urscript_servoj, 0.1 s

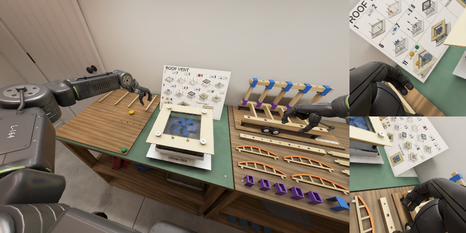R joints 120 71 -113 99 107 -59 -13, 528 -321 226, -1 -1 -100, 80 61 -2, 40, tips 12 13 104, 20 66 105, 5 66 106, -8 34 56, -18 33 50. L joints 102 55 -112 75 100 -44 0, 640 335 134, -1 -1 -100, -95 32 1, 38, tips 13 -14 105, 20 -65 106, 5 -65 105, -8 -34 55, -18 -33 50. Torso joints 724. Base. Camera 134 21 540, 71 19 -68, 26 -97 0
servoj([2.0993, 1.2377, -1.9677, 1.7291, 1.8731, -1.0275, -0.2189]) # right
rq_move(129) # right
set_thumb([0.012, 0.013, 0.104]) # right
set_index([0.020, 0.066, 0.105]) # right
set_middle([0.005, 0.066, 0.106]) # right
set_ring([-0.008, 0.034, 0.056]) # right
set_little([-0.018, 0.033, 0.050]) # right
servoj([1.7819, 0.9517, -1.9486, 1.3142, 1.7500, -0.7623, 0.0003]) # left
rq_move(133) # left
set_thumb([0.013, -0.014, 0.105]) # left
set_index([0.020, -0.065, 0.106]) # left
set_middle([0.005, -0.065, 0.105]) # left
set_ring([-0.008, -0.034, 0.055]) # left
set_little([-0.018, -0.033, 0.050]) # left
set_torso([0.724])
set_base([0.000, 0.000, 0.0000])

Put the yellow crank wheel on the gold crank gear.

servoj([2.1001, 1.2414, -1.9594, 1.6015, 1.9061, -1.0731, -0.3102]) # right
rq_move(130) # right
set_thumb([0.012, 0.013, 0.105]) # right
set_index([0.020, 0.066, 0.106]) # right
set_little([-0.018, 0.033, 0.049]) # right
servoj([1.6686, 0.9851, -1.8858, 1.0764, 1.9284, -0.7725, -0.3153]) # left
set_middle([0.005, -0.064, 0.105]) # left
set_base([0.000, 0.000, 0.0002])
